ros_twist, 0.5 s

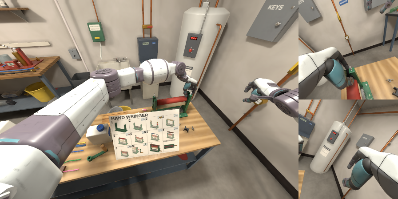R 654 -466 355, 45 -12 -88, 85 -23 47, 23, tips 22 28 153, 22 89 155, 9 54 92. L 784 -199 215, -16 -10 -98, -52 86 -1, 19, tips 23 -32 153, 23 -87 154, 9 -56 79. Base. Camera 142 13 727, 71 12 -69, 16 -99 0

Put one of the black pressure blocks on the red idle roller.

right_twist: {linear: {x: 0.000, y: 0.000, z: 0.000}, angular: {x: 0.00, y: 0.00, z: 0.00}}
right_gripper: {position: 0.024}
right_thumb: {thumb_x: 0.000, thumb_y: 0.000, thumb_z: 0.000}
right_index: {index_x: 0.000, index_y: 0.000, index_z: 0.000}
right_middle: {middle_x: 0.000, middle_y: 0.000, middle_z: 0.000}
left_twist: {linear: {x: 0.002, y: 0.003, z: 0.028}, angular: {x: 0.00, y: 0.00, z: 0.00}}
left_gripper: {position: 0.023}
left_thumb: {thumb_x: -0.001, thumb_y: 0.005, thumb_z: 0.000}
left_index: {index_x: -0.001, index_y: 0.003, index_z: 0.000}
left_middle: {middle_x: 0.000, middle_y: 0.001, middle_z: 0.003}
cmd_vel: {linear: {x: 0.000, y: 0.000}, angular: {z: 0.000}}
